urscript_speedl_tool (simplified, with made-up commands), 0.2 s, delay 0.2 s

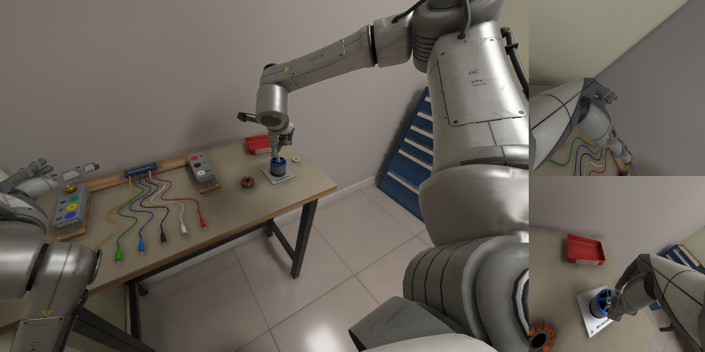R 46 414 592, 0 100 0, 41 0 91, 5, tips 17 36 121, 18 66 123, 7 47 70, -11 45 62. L -408 271 338, 15 9 98, 98 -15 -14, 104, tips 9 10 133, 25 -112 135, 7 -113 135, -11 -113 131. Base. Head -27 41. Camera 509, 0 66 75, 100 0 0

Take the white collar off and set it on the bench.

right: speedl(in_tool([0.182, 0.008, 0.110, 0.01, -0.01, -0.20]), a=5)
right: rq_move(255)
right: set_thumb([0.000, 0.000, 0.000])
right: set_index([0.000, 0.000, 0.000])
right: set_middle([0.000, 0.000, 0.000])
right: set_ring([0.000, 0.007, -0.001])
left: speedl(in_tool([-0.001, -0.002, 0.002, 0.00, 0.00, 0.00]), a=5)
left: rq_move(0)
left: set_thumb([0.000, 0.000, 0.000])
left: set_index([0.000, 0.000, 0.000])
left: set_middle([0.000, 0.000, 0.000])
left: set_ring([0.000, 0.000, 0.000])
set_base([0.000, 0.000, 0.00])
set_head([0.00, 0.00])
